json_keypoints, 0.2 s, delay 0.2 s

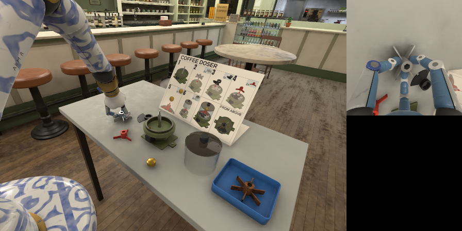R 471 397 846, 27 27 -92, 94 -27 20, 24, tips 0 -18 146, 20 11 146, -17 10 146. Base. Camera 220 -279 1280, 55 65 -53, 78 -62 4
{"arm": {"points": [438.4, 365.1, 957.1, 450.2, 403.3, 841.8, 492.0, 391.3, 850.6], "thumb": [0.0, -18.2, 146.2], "index": [19.8, 11.0, 146.1], "middle": [-17.0, 10.0, 146.2]}, "base": [0.0, 0.0, 0.000]}

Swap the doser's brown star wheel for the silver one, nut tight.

{"arm": {"points": [438.2, 365.5, 963.5, 457.8, 401.4, 849.8, 484.5, 393.4, 855.5], "thumb": [0.0, -9.0, 142.5], "index": [8.0, 5.0, 140.7], "middle": [-6.0, 3.0, 140.8]}, "base": [-0.1, 0.0, 0.000]}
